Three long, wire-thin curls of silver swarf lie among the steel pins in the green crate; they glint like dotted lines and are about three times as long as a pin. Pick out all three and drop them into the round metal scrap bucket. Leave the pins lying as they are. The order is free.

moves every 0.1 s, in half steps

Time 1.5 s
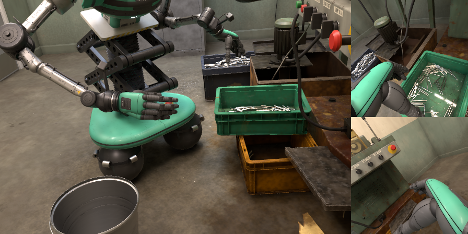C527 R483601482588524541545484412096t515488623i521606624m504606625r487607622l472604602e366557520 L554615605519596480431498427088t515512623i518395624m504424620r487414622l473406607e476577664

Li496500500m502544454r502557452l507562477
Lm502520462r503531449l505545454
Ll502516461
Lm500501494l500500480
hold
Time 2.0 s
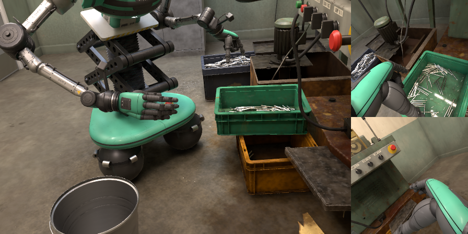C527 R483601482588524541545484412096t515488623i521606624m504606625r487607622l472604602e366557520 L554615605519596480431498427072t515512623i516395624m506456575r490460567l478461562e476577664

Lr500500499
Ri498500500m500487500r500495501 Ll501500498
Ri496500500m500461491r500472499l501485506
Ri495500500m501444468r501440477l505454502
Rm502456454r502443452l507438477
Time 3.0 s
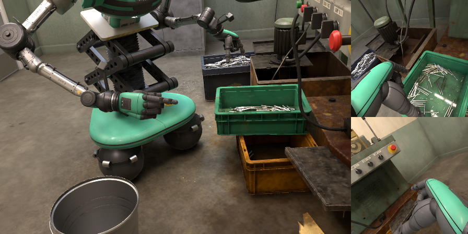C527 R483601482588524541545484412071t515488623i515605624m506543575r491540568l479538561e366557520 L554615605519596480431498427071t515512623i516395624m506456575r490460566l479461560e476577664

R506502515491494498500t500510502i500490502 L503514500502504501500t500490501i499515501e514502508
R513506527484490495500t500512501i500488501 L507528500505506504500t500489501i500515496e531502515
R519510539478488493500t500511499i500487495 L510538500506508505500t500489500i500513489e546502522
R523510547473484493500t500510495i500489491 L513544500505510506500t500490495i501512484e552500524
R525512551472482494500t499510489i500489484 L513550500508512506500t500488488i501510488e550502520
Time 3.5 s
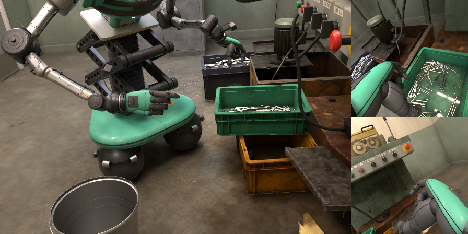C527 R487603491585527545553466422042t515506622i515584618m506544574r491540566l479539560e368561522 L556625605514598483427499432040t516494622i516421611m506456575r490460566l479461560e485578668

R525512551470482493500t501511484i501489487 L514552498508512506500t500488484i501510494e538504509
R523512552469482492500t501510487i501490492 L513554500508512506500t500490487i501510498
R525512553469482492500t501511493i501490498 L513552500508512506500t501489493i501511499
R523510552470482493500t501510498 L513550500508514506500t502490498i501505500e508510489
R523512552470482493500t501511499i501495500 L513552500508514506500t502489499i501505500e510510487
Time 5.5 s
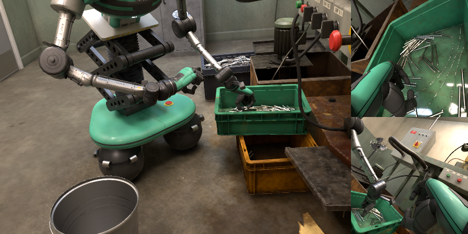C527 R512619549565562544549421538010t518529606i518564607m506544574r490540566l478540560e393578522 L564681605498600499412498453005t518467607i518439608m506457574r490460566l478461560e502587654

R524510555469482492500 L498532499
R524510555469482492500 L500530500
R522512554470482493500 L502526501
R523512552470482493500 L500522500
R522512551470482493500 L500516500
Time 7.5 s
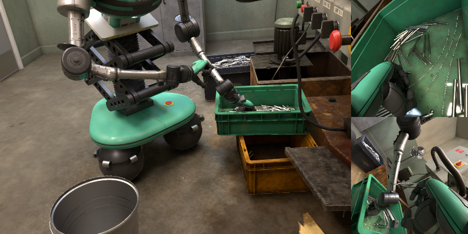C527 R522624571563572530525444579010t518529606i518565607m506544574r490540566l478540560e411579517 L564695604498600499412498453005t518467607i518439608m506457574r490460566l478461560e505590645

hold
hold
hold
L500502500e508500503
L500504500501500498500e512500501
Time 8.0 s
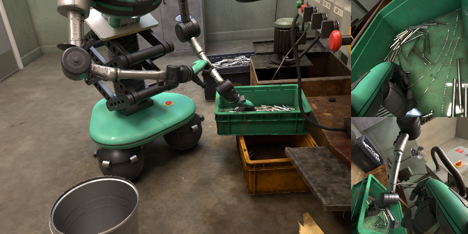C527 R522624571563572530525444579010t518529606i518565607m506544574r490540566l478540560e411579517 L564695604499600499412499453004t518467607i518439607m506457574r490460566l478461560e506590645

Le510500500
hold
Lt500501500
L500504500500500500500
Li499499501
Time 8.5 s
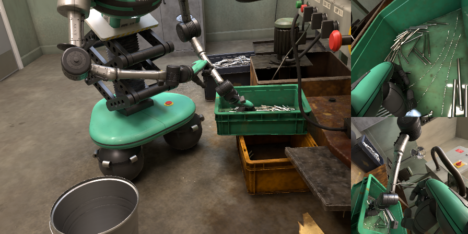C527 R522624571563572530525444579010t518529606i518565607m506544574r490540566l478540560e411579517 L564695604500600500412500453004t517467606i518439607m506457574r490460566l478461560e507590645

Li499499502
Lt500498500i500501501
L499504502t500496500i500504501
Lt500496500
Lt500497500i500504501
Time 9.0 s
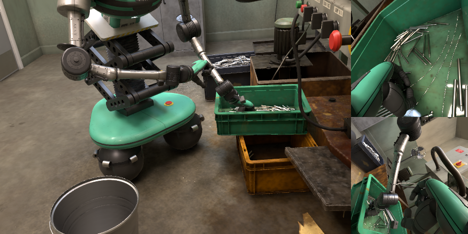C527 R522624571563572530525444579010t518529606i518565607m506544574r490540566l478540560e411579517 L564695605500600500412500453000t517464606i519443607m506457574r490460566l478461560e507590645

Li500504501
Lt500499500
Lt500498500i500503501
Lt500498500i500502501
Lt500497500
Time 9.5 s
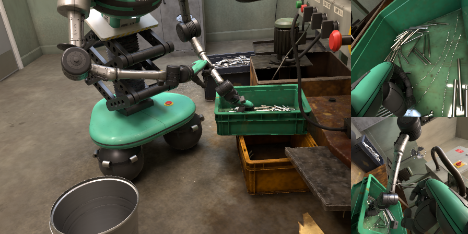C527 R522624571563572530525444579010t518529606i518565607m506544574r490540566l478540560e411579517 L564695605500600500412500453000t518462606i519448607m506457574r490460566l478461560e507590645

R500500500 Lt500500499i500500501l500500499
Lt500498498i500502499m500500498r500500498l501500498
Lm500500497r501500497l501500497
Lt500497499m500500497
Lm500500497r500500497l501500497
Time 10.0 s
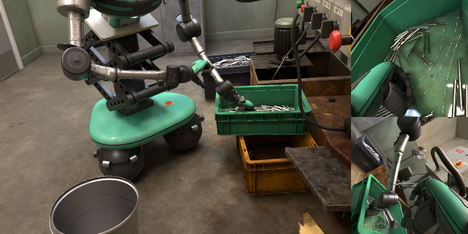C527 R522624571563572530525444579010t518529606i518565607m506544574r490540566l478540560e411579517 L564696605500600500412500453000t517462606i519448606m506457571r490460563l479461557e507590645

L500504500m500500497r500500497
Lt501497499m500500497r500500497l500500498
Lm500500497r500500497l500499498
hold
Lm500499498r500499498l500499498
hold
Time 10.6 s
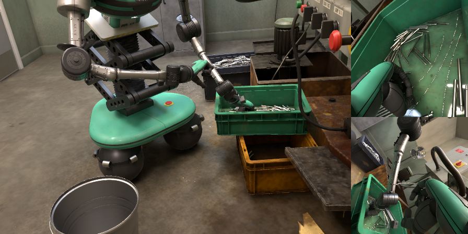C527 R522624571563572530525444579010t518529606i518565607m506544574r490540566l478540560e411579517 L564696605500600500412500453000t517462606i519449606m506456566r490459559l479460553e507590645

hold
Lm500500499r499499499l500499499
hold
hold
hold
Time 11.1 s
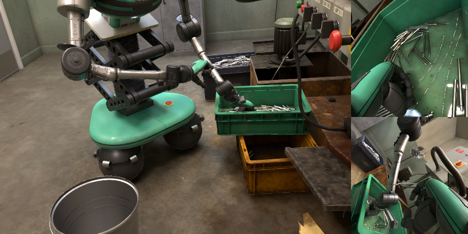C527 R522624571563572530525444579010t518529606i518565607m506544574r490540566l478540560e411579517 L564696605500600500412500453000t517462606i519449606m506456565r490458558l478459552e507590645

hold
L500502500
L500498500
L500490500
L500482500r500499500
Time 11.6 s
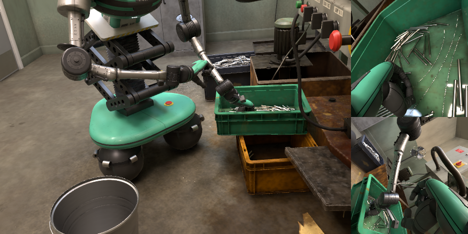C527 R522624571563572530525444579010t518529606i518565607m506544574r490540566l478540560e411579517 L564694605499600500412499453000t518461606i519448607m506456565r490458558l478459552e507590646

L499476502t500497498i500503499
L499472502
L502470501
L502470501t500497499
L500472500
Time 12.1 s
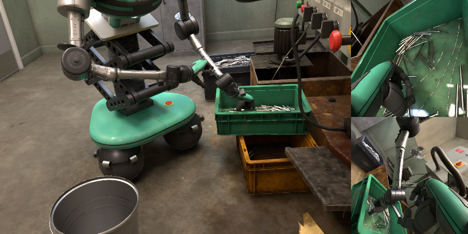C527 R522624571563572530525444579010t518529606i518565607m506544574r490540566l478540560e411579517 L564687605499600500412499453000t518461606i519448607m506456565r490458558l478459552e505589650

L500482500i501503498
hold
hold
hold
L500486500494500498500
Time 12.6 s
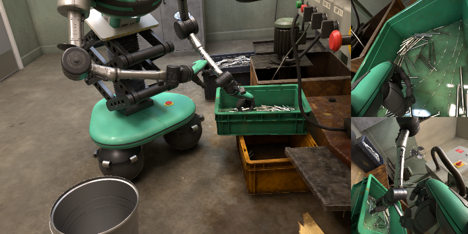C527 R522624571563572530525444579010t518529606i518565607m506544574r490540566l478540560e411579517 L564685605499600499412499453000t518461606i520448607m506456565r490458558l478459552e504588652

L502470501488498499500
L504454505482496501500
R502500501 L504444505477496500500
R513498510 L496438502473496500500e483472557
R527496520 L486438499471494499500e478468556
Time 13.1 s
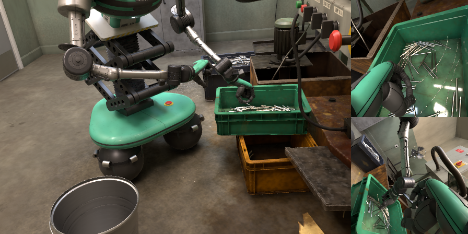C527 R524624573563572531525444579010t518529606i518565607m506544574r490540566l478540560e412579517 L564671604500598480413490451000t518461606i520448607m506456565r490458558l478459552e501583663

R543494532502500501500 L472440497468494499500
R553492537 L460446493470494500500
R559494541 L456448492470494500500
R563500542 L454448491468494499500
R557512540 L454450491470494500500
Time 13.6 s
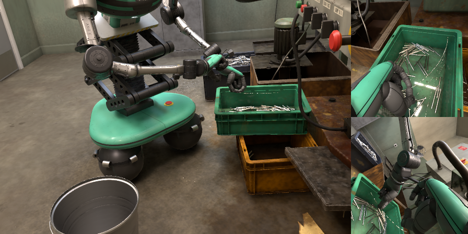C527 R539624583562572531525444579010t518529606i518565607m506544574r490540566l478540560e427581522 L554656601503589454416477451000t518461606i520448607m506456565r490458558l478459552e489574675

R549522531 L456454492471494499500e456462529
R539530521 L462460494476494499500
R531530515 L466464495478496499500
R523524512 L475472494483498500500e476474515
R516518509500500500500 L481480496487498500500e492480514
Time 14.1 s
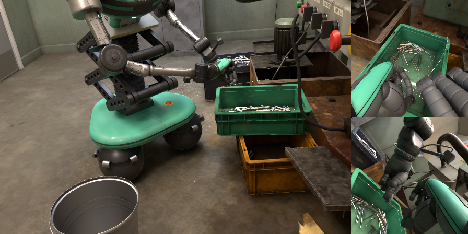C527 R548631588562572531525444579010t518529606i518565607m506544574r490540566l478540560e437583532 L545646599506578438418469452000t518461606i520448607m506456565r490458558l478459552e479566680

R509510504 L490490497493498500500e497488510
L496496499e499496504
Le499498502
hold
hold
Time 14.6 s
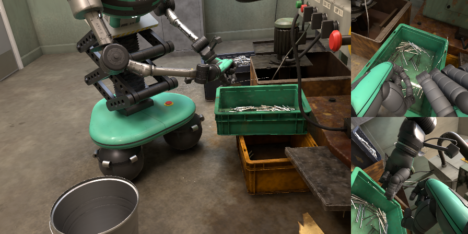C527 R549632589562572531525444579010t518529606i518565607m506544574r490540566l478540560e439583534 L544645599507577436418468452000t518461606i520448607m506456565r490458558l478459552e479564681

R512512497504500505500t500502500i500498500 Li500504497
R525520493508500509500t500503499i500498499m500500499l500500499
R530524497508502509500t500502500i500499500m500500499l500499500 Lt501498500
R526524502505502506500t500502499i500498499l501500499e541490518
R519520504t500500501i500500501m500500501l501500500e535490513
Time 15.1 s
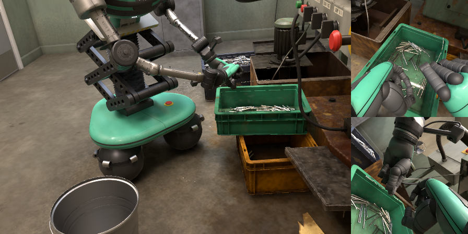C527 R555637589558574535529441575006t518532606i518562607m506543573r490540566l479539559e446582539 L544645599507577436418468452000t518461606i519448607m506456565r490458558l478459552e479564681

R513516502t500501500i500498500m500500501e524492511
R508508503500500500500t500499501i500501501
Rt500499500 Lt500496498i501502500
Ri500501500
hold
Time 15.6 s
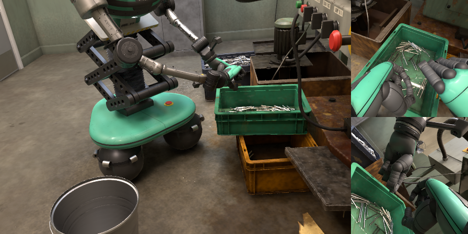C527 R556639589558574535529441575007t518531606i518563608m506543574r490540566l479539559e450580541 L544645599507577437418468452000t518461607i520449607m506456565r490458558l478459552e479564681

Lt500496498i500503499
hold
hold
hold
R488484493498500499500t500499500i500501500 Lt500497498i500502499m500500501r500500501l500500501
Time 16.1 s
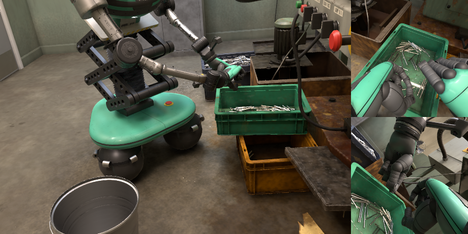C527 R556639589558574535529441575007t518531606i518563608m506543574r490540566l479539559e450580541 L544645599507577437418468452000t518461607i520450607m506456565r490458558l478459552e479564681

R474468485495500496500t500496500i499503500e462502447 L502502501t500499499i500499500m500500502r500501502
R461454476492500494500i499503500 L512508501506498502500t500503499i499494500r500500503l500501501
R450444473490500490500 L526518499515496504500t500507500i499490500m500500507r500500504l500501503
R439448465485498486500 L540530497524494505500i499491501m500499505r500500504l501502506
R430458460480498483500 L548540499528492506500i499494501m500499504r500500503
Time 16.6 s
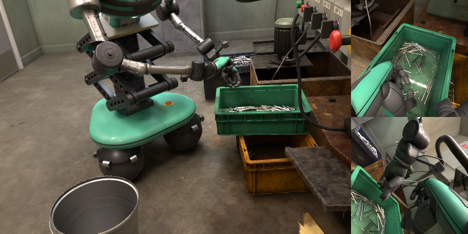C527 R543626581564572527524447581013t518527606i517566608m506543574r490540566l479539559e436579522 L551651599506584446421472446004t517467606i519439608m506456571r490458563l478461557e484570678

R426468455476498479500 L556544499532490507500i499498500m500500502r500500502l501501504
R428474456475498477500 L560546500535490506500r500500502
R433480460477498478500 L560546497535490506500m500500501r500501501
R439484462479498482500 L558548499535490506500m500500501r500501501e560546430
R451488469481498486500 L558550499535490506500
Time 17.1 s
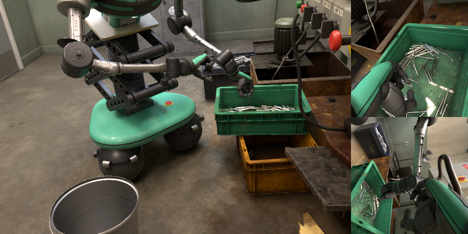C527 R526620570577563513515462591013t518527606i517566608m506543574r490540566l479539559e414574511 L566664600504597475428486432006t517468607i518438608m506456573r490459565l479461560e497584662

R464492478486498489500 L556554499534490508500m500501501r500501501
R481496488 L538562496528492506500
R494498495 L520566497520494503500
L508566499513496502500
L501560498509498502500
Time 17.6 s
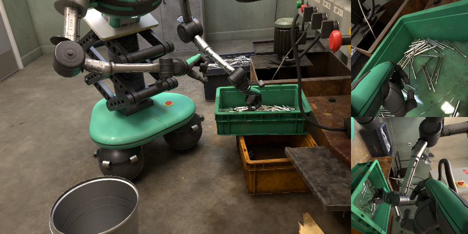C527 R522619567579561511513466593013t518527606i517566608m506543574r490540566l479539559e408572509 L573682600500600495432497427005t518468607i518438608m506457574r490460566l479461560e508590643

L500548497507500500500e528502469
L498540499504498501500e535500476
L502530501504498501500e526500479
L500522500
L501512498
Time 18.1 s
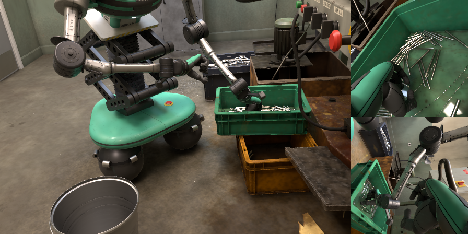C527 R522619567579561511513466593013t518527606i517566608m506543574r490540566l479539559e408572509 L573691600500600499433499426005t518468607i518438608m506457574r490460566l479461560e515591635

L500504500
L500500500500500500500
hold
L498500499
L495504494
L493510490
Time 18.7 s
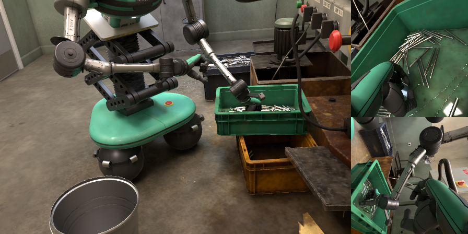C527 R522619567579561511513466593013t518527606i517566608m506543574r490540566l479539559e408572509 L572692599500600499433499426005t518468607i518438608m506457574r490460566l479461560e515591634

L495514494
L498514499
R500498500 L500512500
L500510500
L500508500
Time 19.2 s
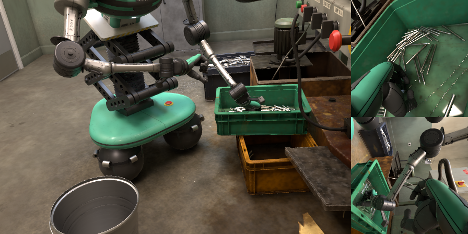C527 R522619567579561511513466593013t518527606i517566608m506543574r490540566l479539559e408572509 L572695599500600500433499426005t518468607i518438608m506457574r490460566l479461560e516591631

hold
hold
L499502502
Li500500501
hold
Lt500498500i500502501
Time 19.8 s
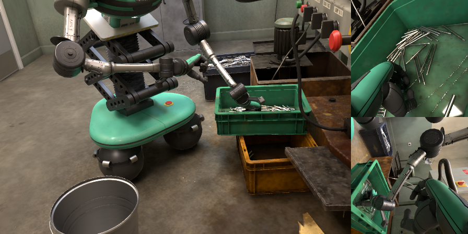C527 R522619567579561511513466593013t518527606i517566608m506543574r490540566l479539559e408572509 L572695599500600500433500426005t518468606i518439607m506457574r490460566l479461560e516591630

Lt500495500i500504501
Li500504501
L498504499i501504501
Li501504501
Lt500499500i500504501
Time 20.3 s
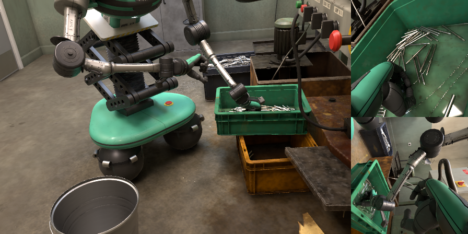C527 R522619567579561511513466593013t518527606i517566608m506543574r490540566l479539559e408572509 L572695599500600500433500426000t518462606i519447607m506457574r490460566l479461560e516591630

Lt500498500i500503501
Lt500497500
Lt500501500i500499501
Lt500499498i500501499m500500499r500500499l500500499
Lt500497498i500503498m500500497r500500497l500500497
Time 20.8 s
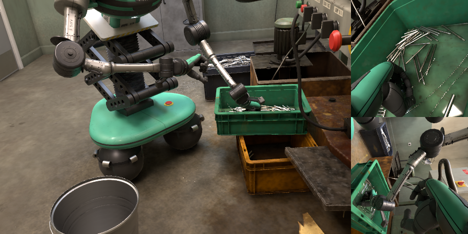C527 R522619567579561511513466593013t518527606i517566608m506543574r490540566l479539559e408572509 L572696599500600500433500426000t517462606i519449606m506457573r490460566l479461559e516591630

Ll501500497
Lm500500497r500500497
L499502502m500500497r500500497l501499497
Lm500500497
Lm500500497r500500497l500500498
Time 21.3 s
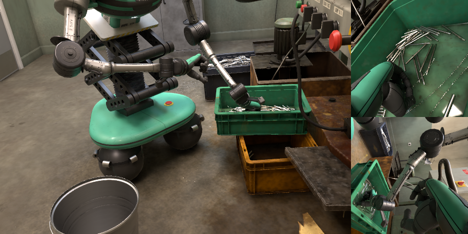C527 R522619567579561511513466593013t518527606i517566608m506543574r490540566l479539559e408572509 L572696599500600499433500426000t517462606i519449606m507457568r490460561l479460555e516591630

Lm500500497l500499498
hold
Lm500499498r500499498
hold
Lm500499499r500499499l500499499
hold
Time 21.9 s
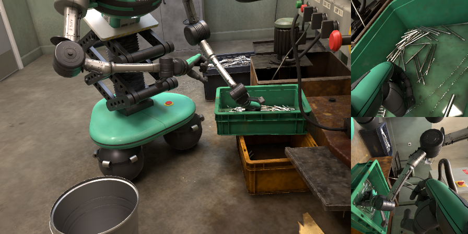C527 R522619567579561511513466593013t518527606i517566608m506543574r490540566l479539559e408572509 L572696599500600499433500426000t517462606i519449606m507455565r490459558l479459552e516591630

Lr499499499
hold
L499500502
L499496502
L500488500e506498512
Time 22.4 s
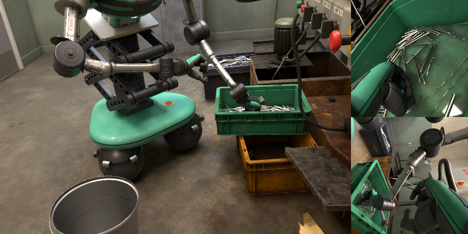C527 R522619567579561511513466593013t518527606i517566608m506543574r490540566l479539559e408572509 L572695599500600499433499426000t517462606i519449607m507455565r490458557l478459552e516591630

L500480500r500499500
L499476502
L499474502
L500470500
L500466500
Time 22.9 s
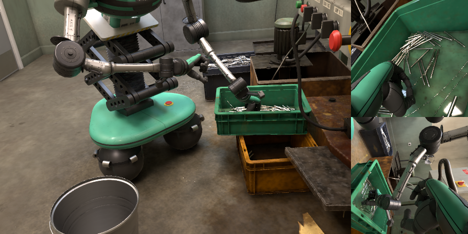C527 R522619567579561511513466593013t518527606i517566608m506543574r490540566l479539559e408572509 L572688599500600499433499426000t517462606i519449607m507455565r490458557l478459552e515590636

L500466500
L502478501
hold
hold
hold
L500486500496502499500
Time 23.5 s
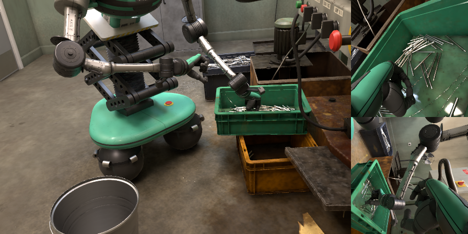C527 R522619567579561511513466593013t518527606i517566608m506543574r490540566l479539559e408572509 L572684599500600500433499426000t517462606i519449607m507455565r490458557l478459552e514590639

L500472503490506497500
L501458506485510496500
L502450507481512496500
L502442507478514493500e492476578
L501438506475514494500
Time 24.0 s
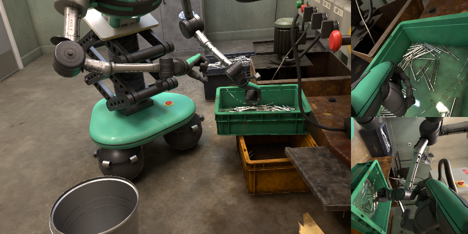C527 R522619567579561511513466593013t518527606i517566608m506543574r490540566l479539559e408572509 L573673600503599485426492433000t517461606i519449607m507455565r490458557l478459552e511587654

L494440501475516494500
L488446496475516494500
L481454488475516494500
L474460481473514493500
L470462480473514493500e483472542
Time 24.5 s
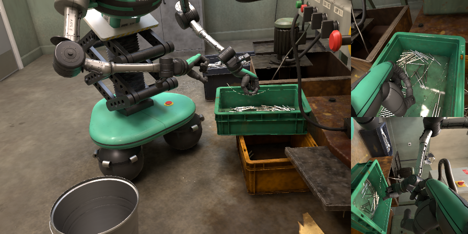C527 R522619567579561511513466593013t518527606i517566608m506543574r490540566l479539559e408572509 L569659596505592462417483447000t517461606i519449607m507455565r490458557l478459552e506579670

R503498502498500499500 L470464480475516494500
R518492509498502496500 L471464479475516494500
R532486517496506495500 L471464479475514494500
R538484519495506496500 L475472484479512494500
R537482517494506495500 L481480488484510495500
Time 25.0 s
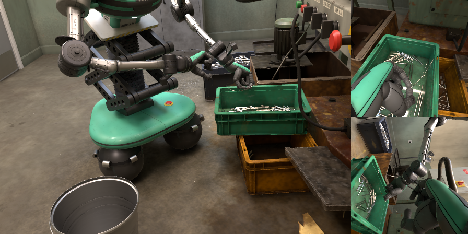C527 R528616570581559507515468594013t518527606i517566608m506543574r490540566l479539559e415571507 L562649590504582443410478463000t517461606i519449607m507455565r490458557l478459552e502572678

R537484517494506495500e565466473 L486482489487508498500
R537482520496506495500 L487482490488508496500
R551488518495508496500 L482476487484510495500
R567500517492508497500 L476472482479512494500
R568512509492506497500 L476472482479512494500e483484512
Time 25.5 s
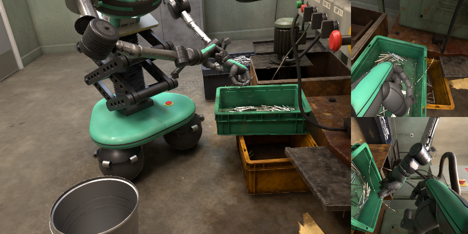C527 R541613575583555499519472594013t518527606i517566608m506543574r490540566l479539559e440557501 L557643586502573431406478474000t517461606i519449607m507455565r490458557l478459552e498569681

R557520507e526536539 L479474484481512496500
R543522502 L482478487484510495500
R532522501e476572549 L487484490488506496500
R517514498e474554538 L494490495
Re487524518 L497496498497502500500
